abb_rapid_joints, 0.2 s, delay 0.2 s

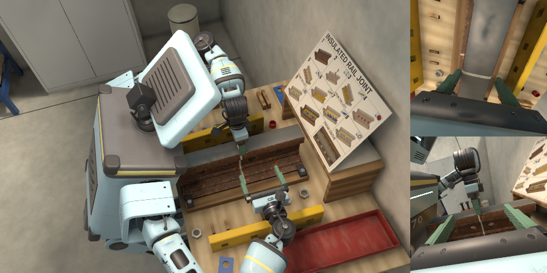R joints 98 76 -80 117 -3 49 -97, 418 -182 276, 0 100 0, 100 0 0, 110. L joints 134 16 -94 108 -74 86 -88, 401 5 212, 0 0 -100, -1 100 0, 77. Torso joints 409. Base. Camera 216 -765 1316, 5 61 -79, 96 -24 -12
T_ROB_R: MoveAbsJ [97.6,75.9,-80.3,117.0,-2.9,49.2,-97.5], vmax, fine, tool0;
T_ROB_R: g_MoveTo 110.0;
T_ROB_L: MoveAbsJ [133.7,15.6,-94.1,107.9,-74.1,85.7,-88.4], vmax, fine, tool0;
T_ROB_L: g_MoveTo 77.4;
Set_torso [408.8];
Set_base [0.0,0.0,0.0];

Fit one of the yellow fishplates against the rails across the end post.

T_ROB_R: MoveAbsJ [97.6,75.9,-80.2,117.1,-2.9,49.1,-97.4], vmax, fine, tool0;
T_ROB_L: MoveAbsJ [136.2,26.7,-92.9,118.6,-71.7,86.9,-87.3], vmax, fine, tool0;
T_ROB_L: g_MoveTo 51.3;
